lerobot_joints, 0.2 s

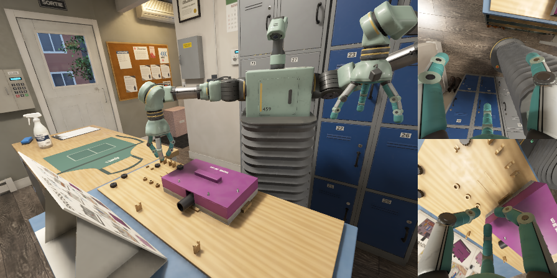R joints 89 82 -83 115 -127 118 91, 371 -450 137, 0 0 -100, 13 99 0, 31, tips 0 -23 147, 21 11 146, -20 13 147. L joints 127 52 -97 127 -97 115 -41, 343 224 288, 0 0 -100, 21 -98 0, 142, tips 0 82 147, 71 -41 147, -71 -41 147. Torso joints 370. Base. Camera 1006 -72 445, -91 -25 -34, -24 97 -7
{"right_j1.pos": 88.8, "right_j2.pos": 82.1, "right_j3.pos": -82.5, "right_j4.pos": 114.8, "right_j5.pos": -127.2, "right_j6.pos": 117.9, "right_j7.pos": 90.7, "right_grip.pos": 22, "right_thumb_x.pos": 0.0, "right_thumb_y.pos": -23.3, "right_thumb_z.pos": 146.6, "right_index_x.pos": 20.8, "right_index_y.pos": 11.0, "right_index_z.pos": 146.4, "right_middle_x.pos": -20.2, "right_middle_y.pos": 12.6, "right_middle_z.pos": 146.7, "left_j1.pos": 126.7, "left_j2.pos": 51.6, "left_j3.pos": -96.9, "left_j4.pos": 127.1, "left_j5.pos": -97.3, "left_j6.pos": 115.3, "left_j7.pos": -41.0, "left_grip.pos": 100, "left_thumb_x.pos": 0.0, "left_thumb_y.pos": 82.0, "left_thumb_z.pos": 146.6, "left_index_x.pos": 71.1, "left_index_y.pos": -41.1, "left_index_z.pos": 146.5, "left_middle_x.pos": -71.1, "left_middle_y.pos": -41.0, "left_middle_z.pos": 146.5, "t1.pos": 369.6, "forward.pos": 0.0, "left.pos": 0.0, "turn_left.pos": 0.0}

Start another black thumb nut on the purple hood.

{"right_j1.pos": 90.7, "right_j2.pos": 85.5, "right_j3.pos": -84.8, "right_j4.pos": 105.6, "right_j5.pos": -128.1, "right_j6.pos": 118.0, "right_j7.pos": 49.5, "right_grip.pos": 22, "right_thumb_x.pos": 0.0, "right_thumb_y.pos": -23.4, "right_thumb_z.pos": 146.6, "right_index_x.pos": 20.9, "right_index_y.pos": 11.6, "right_index_z.pos": 146.4, "right_middle_x.pos": -20.3, "right_middle_y.pos": 13.0, "right_middle_z.pos": 146.7, "left_j1.pos": 126.7, "left_j2.pos": 51.6, "left_j3.pos": -97.0, "left_j4.pos": 126.9, "left_j5.pos": -97.4, "left_j6.pos": 115.3, "left_j7.pos": -41.2, "left_grip.pos": 100, "left_thumb_x.pos": 0.0, "left_thumb_y.pos": 82.0, "left_thumb_z.pos": 146.6, "left_index_x.pos": 71.1, "left_index_y.pos": -41.1, "left_index_z.pos": 146.5, "left_middle_x.pos": -71.1, "left_middle_y.pos": -41.0, "left_middle_z.pos": 146.5, "t1.pos": 369.1, "forward.pos": -0.1, "left.pos": 0.1, "turn_left.pos": 0.0}
